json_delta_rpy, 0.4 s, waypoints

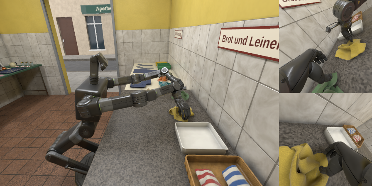R 712 -125 30, 0 0 -100, 51 -86 0, 44, tips 15 17 124, 21 76 125, 4 77 126, -12 77 121, -28 79 109. L 742 159 111, 24 -35 -91, -51 75 -43, 50, tips 15 -14 125, 21 -80 126, 4 -79 126, -13 -80 121, -28 -82 109. Base. Camera 381 -968 604, 1 91 -41, 100 -3 -3

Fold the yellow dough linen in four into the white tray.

{"right": {"position": {"x": 0.7, "y": -0.3, "z": -15.2}, "thumb": {"thumb_x": -0.2, "thumb_y": 0.0, "thumb_z": 0.0}, "index": {"index_x": 0.0, "index_y": 0.1, "index_z": 0.0}, "middle": {"middle_x": 0.0, "middle_y": -0.2, "middle_z": 0.0}, "ring": {"ring_x": -0.5, "ring_y": -0.4, "ring_z": -0.1}, "little": {"little_x": 0.4, "little_y": -0.7, "little_z": 0.5}}, "left": {"position": {"x": 0.3, "y": -0.1, "z": -0.4}, "rotation": {"roll": 0.1, "pitch": 0.0, "yaw": 0.0}, "thumb": {"thumb_x": 0.1, "thumb_y": 0.2, "thumb_z": 0.0}, "index": {"index_x": 0.0, "index_y": -0.2, "index_z": 0.0}, "middle": {"middle_x": 0.0, "middle_y": -0.1, "middle_z": 0.0}, "ring": {"ring_x": 0.0, "ring_y": -0.2, "ring_z": 0.0}, "little": {"little_x": 0.0, "little_y": -0.2, "little_z": 0.0}}, "base": {"forward": 0.0, "left": -0.1, "turn_left": 0.0}}
